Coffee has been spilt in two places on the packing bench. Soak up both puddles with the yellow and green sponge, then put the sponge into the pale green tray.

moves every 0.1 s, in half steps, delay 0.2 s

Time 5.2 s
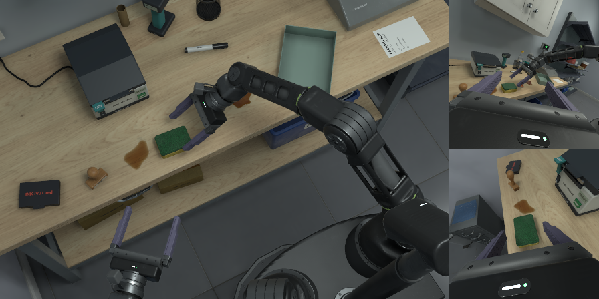C569 R468879412435571473461500592093e570796379 L458839343523507597597491477110e505807228

hold
hold
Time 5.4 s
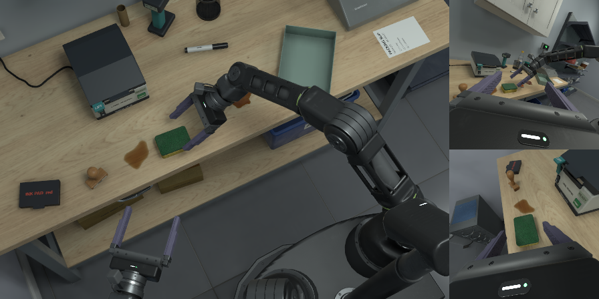C569 R468879412435571473462500592093e570796379 L458839343523507597597491477110e505807228

R493510497500500500496
R482524492500500500492
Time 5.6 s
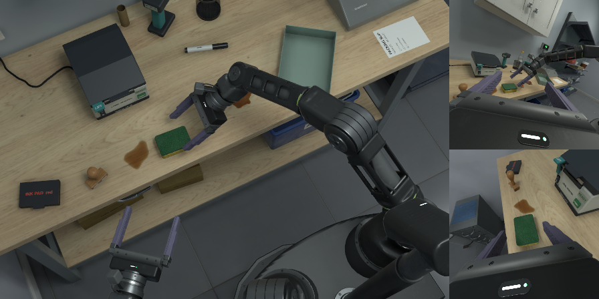C569 R468879412435571473462500592093e570796379 L458839343523507597597491477110e505807228

R472538489
R468544488
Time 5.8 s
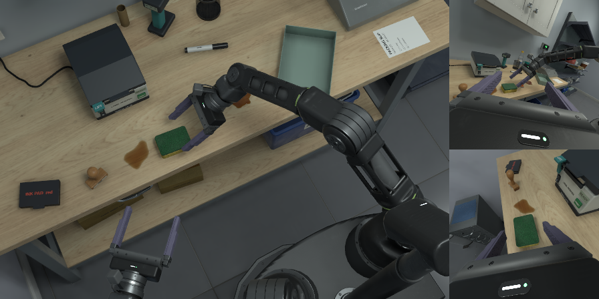C569 R466882411435571473461500592093e568798379 L458839343523507597597491477110e505807228

R476540489
R485528493
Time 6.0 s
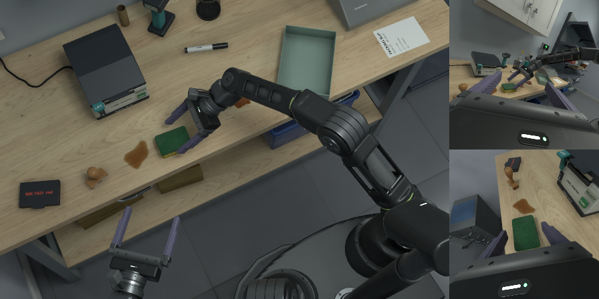C569 R462887410435571473461500592085e565802380 L458839343523507597597491477110e505807228

R495514498
R499502497
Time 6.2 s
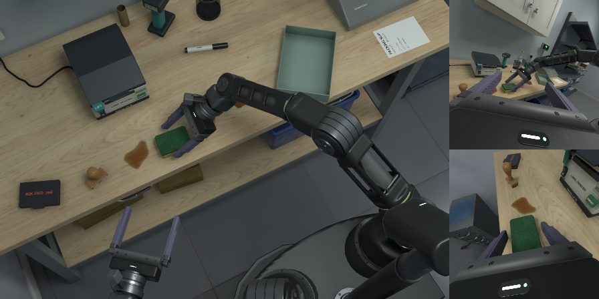C569 R460891410435571473461500592085e563804380 L458839343523507597597491477110e505807228

hold
R503496499500498500464
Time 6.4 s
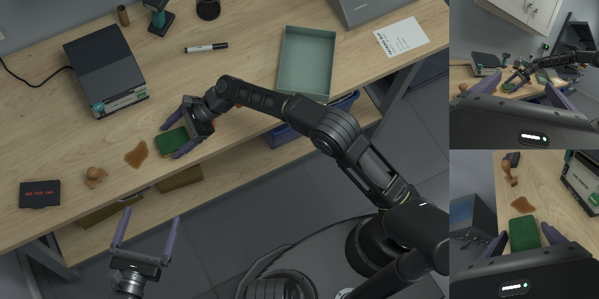C569 R460891409435571473462500592085e563805381 L458839343523507597597491477110e505807228

hold
hold
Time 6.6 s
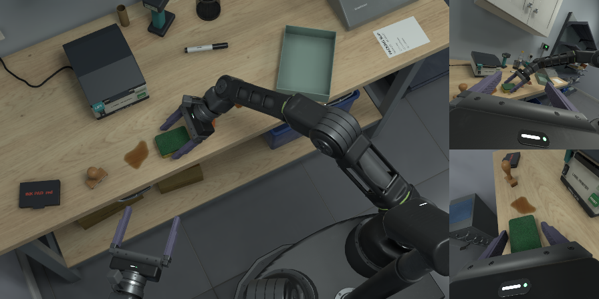C569 R460891409435571473461500592085e563805381 L458839343523507597597491477110e505807228

hold
hold
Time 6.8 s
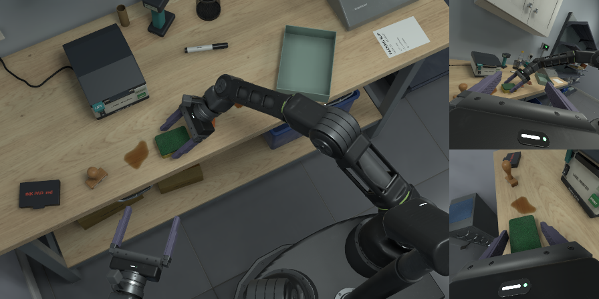C569 R460891410435571472461500592074e563805381 L458839343523507597597491477110e505807228

hold
R503500499
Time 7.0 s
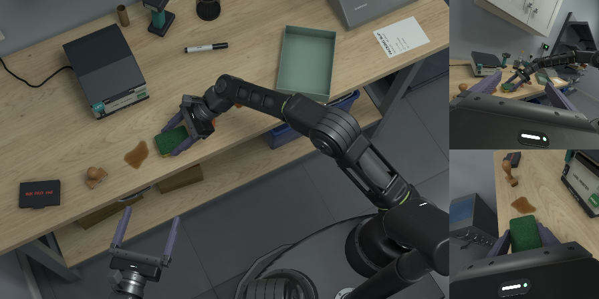C569 R460891409435571472461500592053e563805381 L458839343523507597597491477110e505807228

hold
R503500499
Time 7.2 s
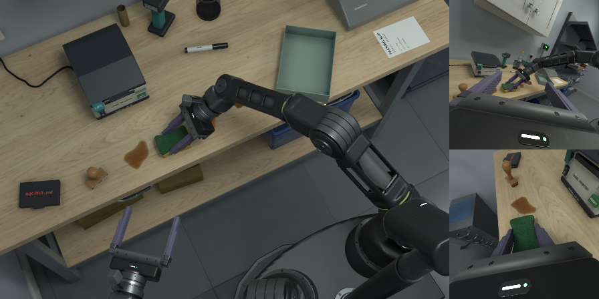C569 R460891409435571472461500592051e563805381 L458839343523507597597491477110e505807228

R503492499
R503484499
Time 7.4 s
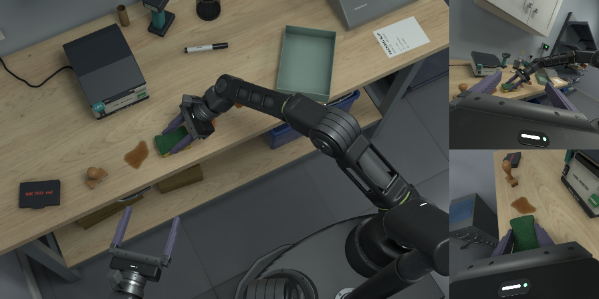C569 R460891409435571472461500592051e563805381 L458839343523507597597491477110e505807228

R503474499
R503468499
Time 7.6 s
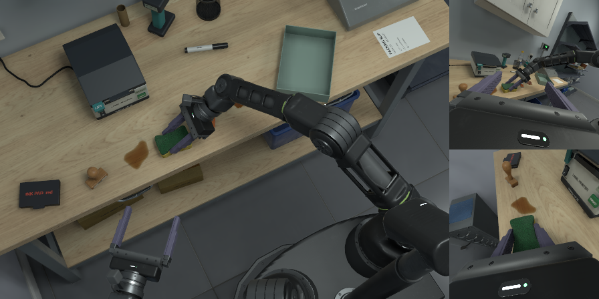C569 R460889409435571472461500592050e563804380 L458839343523507597597491477110e505807228

R503478499
hold
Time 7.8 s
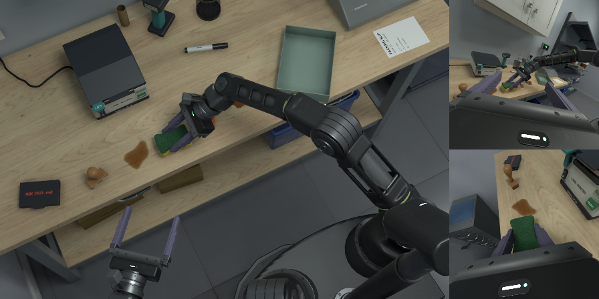C569 R460886409435571472461500592050e564803380 L458839343523507597597491477110e505807228

hold
R487498494499506502500
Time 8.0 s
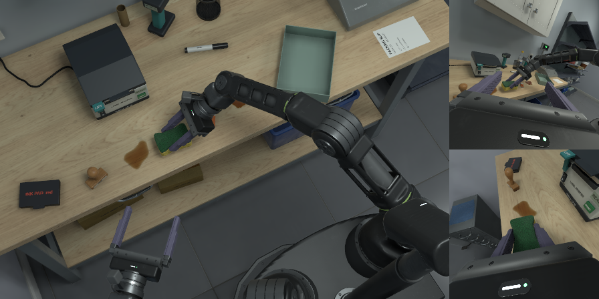C569 R460886409435571472461500592050e564803379 L458839343523507597597491477110e505807228

R472498485499512502500
R449498472500522500500
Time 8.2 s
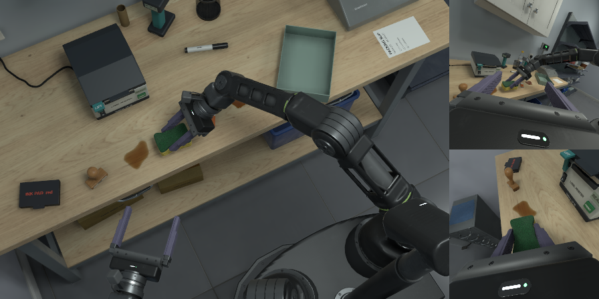C569 R458886409434570474464500593050e564803379 L458839343523507597597491477110e505807228

R429496463500530500500
R420496459501534503500
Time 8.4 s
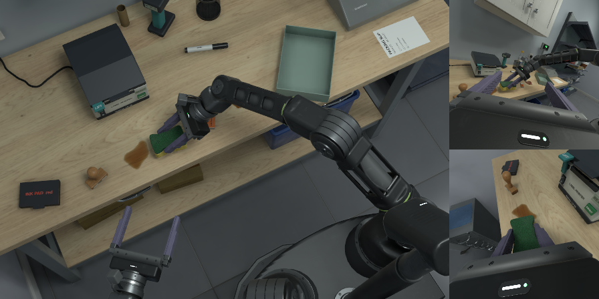C569 R453886406432570478470500595050e562802376 L458839343523507597597491477110e505807228

R423498463501534503500
R437510469501530503500
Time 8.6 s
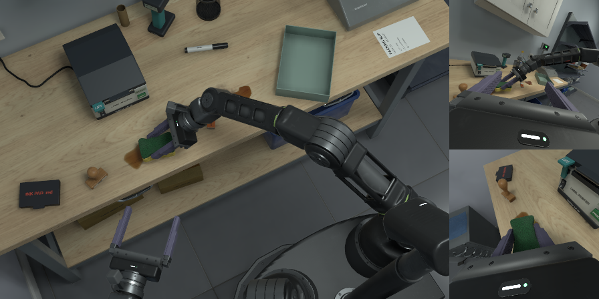C569 R444885402430570487482500598050e557803370 L458839343523507597597491477110e505807228

R453524477501524503500
R475528488501516503500
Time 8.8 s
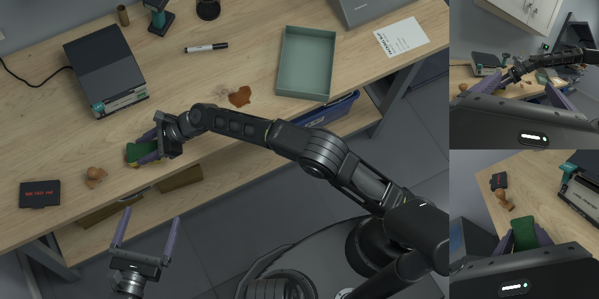C569 R436887398429570495493500600050e553805364 L458839343523507597597491477110e505807228

R491524496
R500514509500502500500
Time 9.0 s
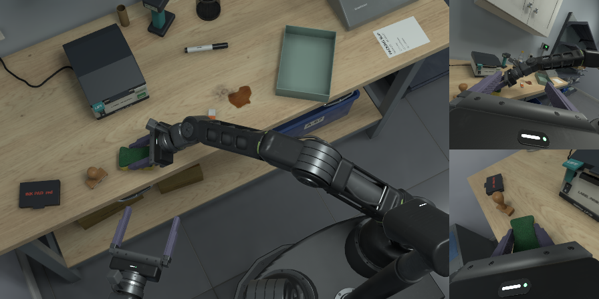C569 R433891397428569500500500600051e551808362 L458839343523507597597491477110e505807228

R502508519
R504504526
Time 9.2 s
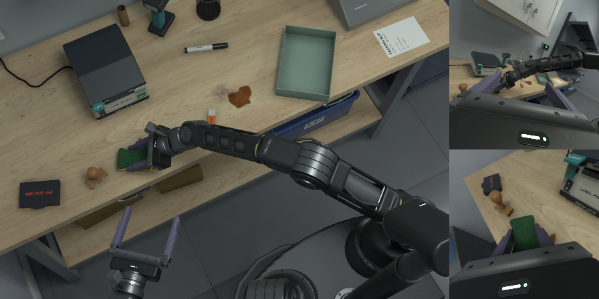C569 R433891398428569500500500600051e550809362 L458839343523507597597491477110e505807228

R505504533
R504504535
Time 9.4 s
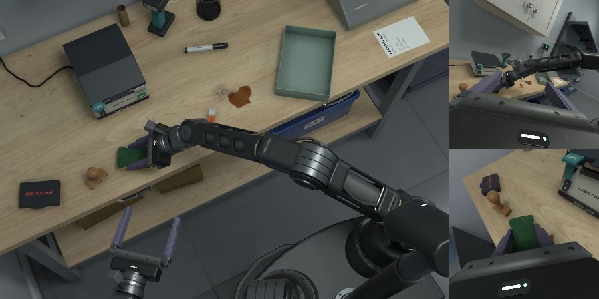C569 R432891400428569500500500600051e550810363 L458839343523507597597491477110e505807228

R504504535
R505502533
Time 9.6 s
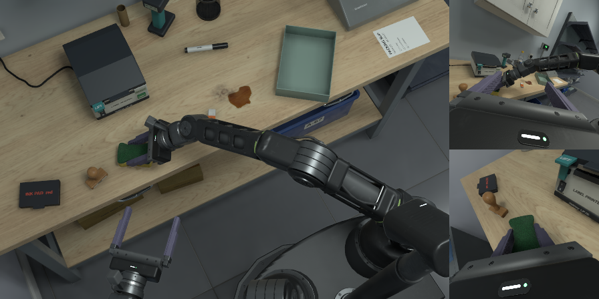C569 R432891404428569500500500600051e550811365 L458839343523507597597491477110e505807228

R506500529
R514494522500504500500
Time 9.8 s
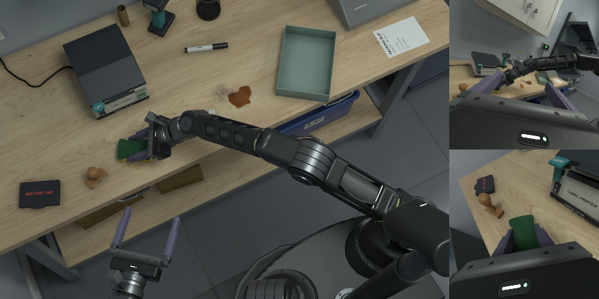C569 R432891406428569500500500600051e550813366 L458839343523507597597491477110e505807228

R526484521500510500500
R547464528501516498500e521450483
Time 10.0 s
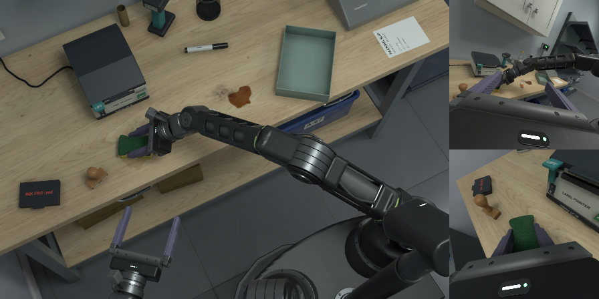C569 R434891409428569502503501600051e550813367 L458839343523507597597491477110e505807228

R563448535501520498500e532434477
R576450541500522500500e540432481
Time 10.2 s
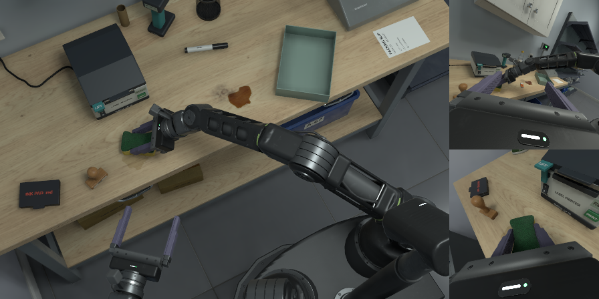C569 R439886413429570507510500600050e553807366 L458839343523507597597491477110e505807228

R582460546500524500500e542438486
R584474547501528498500e540448485
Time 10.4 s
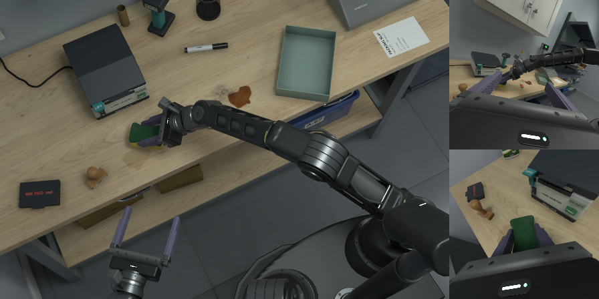C569 R448881417429569513518500598050e557799364 L458839343523507597597491477110e505807228

R586484548499532497500
R590492550499532497500
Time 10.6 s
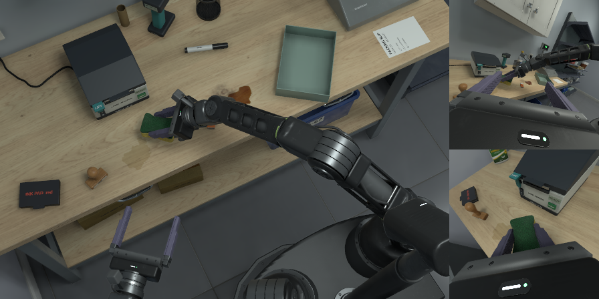C569 R455879421431570519526500597050e562793363 L458839343523507597597491477110e505807228

R593496551499528497500
R594500554501528498500
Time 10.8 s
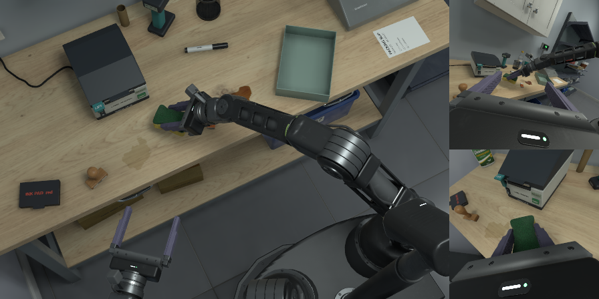C569 R467878428435570528540500592050e566789361 L458839343523507597597491477110e505807228

R594500554500528500500
R595500552498528499500
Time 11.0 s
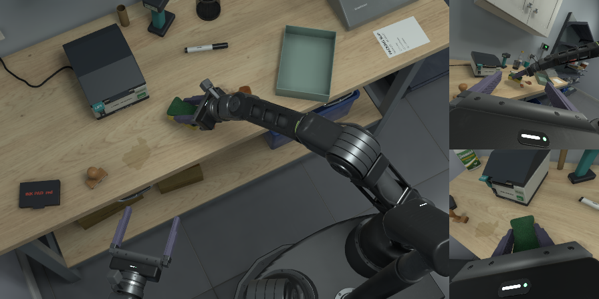C569 R477878434438570535550500587050e571786362 L458839343523507597597491477110e505807228

R596504550499528497500
R587516546501528498500
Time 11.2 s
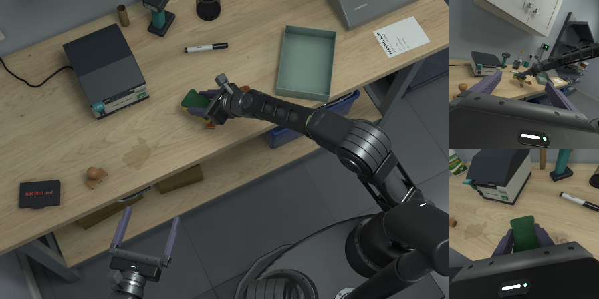C569 R487878440442571541559501581050e575783363 L458839343523507597597491477110e505807228

R578530542501526498500
R565546536499524497500
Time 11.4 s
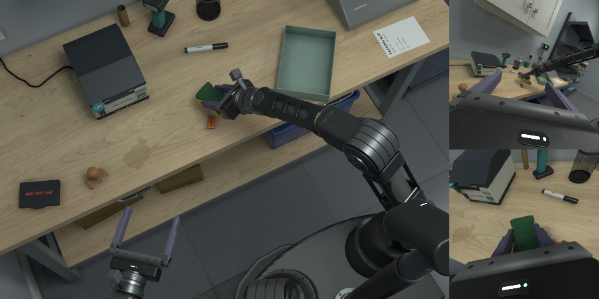C569 R496881445447571547567500574050e579781364 L458839343523507597597491477110e505807228

R552554526498522499500
R531546514500514500500
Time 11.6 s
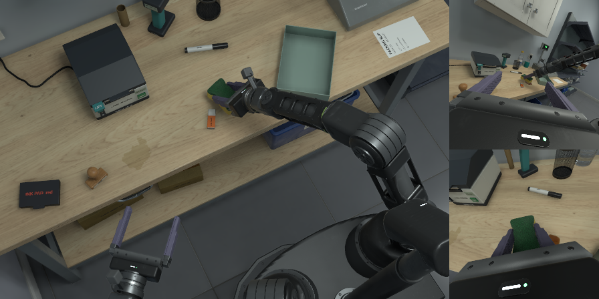C569 R501885448451571550572500570050e581782369 L458839343523507597597491477110e505807228

R515530507
R512514503
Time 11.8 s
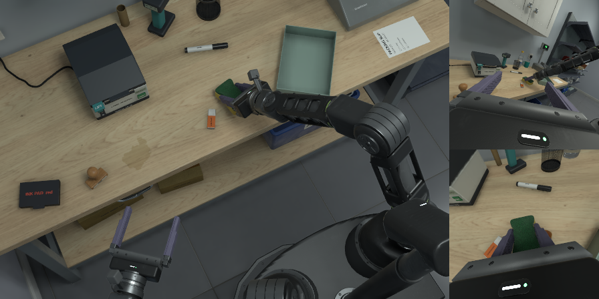C569 R505890450454572553576500565050e585784375 L458839343523507597597491477110e505807228

R519506506
R527504512
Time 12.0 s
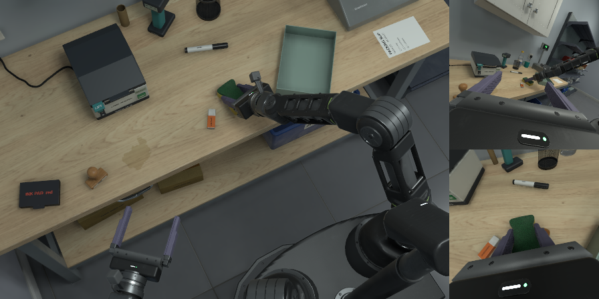C569 R506891450454571553576500565051e586784378 L458839343523507597597491477110e505807228

R533504515
R533504515
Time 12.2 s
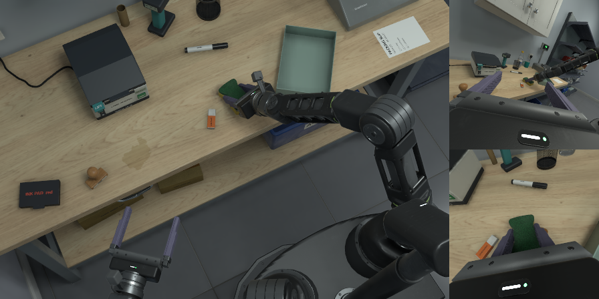C569 R508891451454571553576500565051e589784379 L458839343523507597597491477110e505807228

R532504512
R530504511
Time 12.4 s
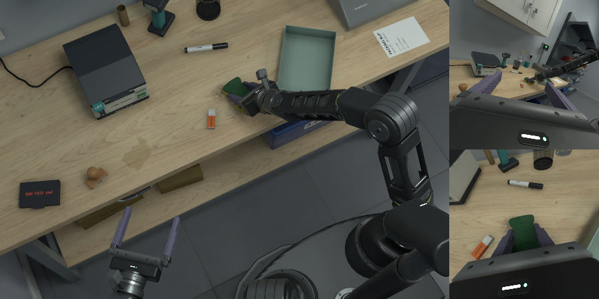C569 R511892453454571553576500565051e591784380 L458839343523507597597491477110e505807228

R525504512
R516504507
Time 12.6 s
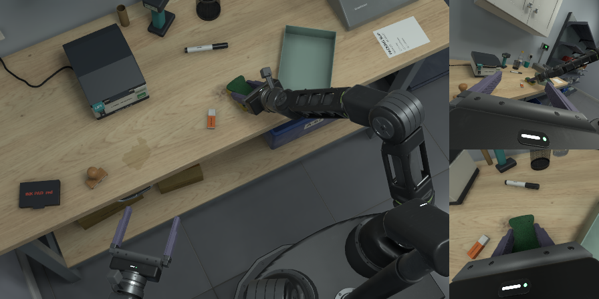C569 R514892454454571553576500565051e594784381 L458839343523507597597491477110e505807228

hold
R506504501
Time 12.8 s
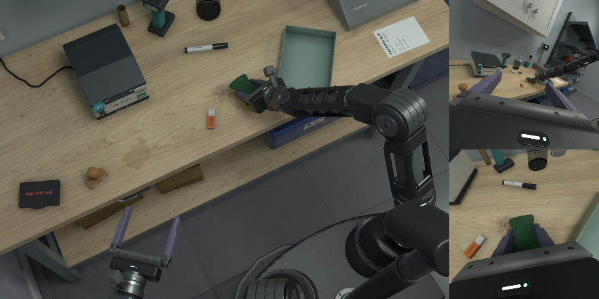C569 R515892455454571553576500565051e595784382 L458839343523507597597491477110e505807228

hold
R506500501
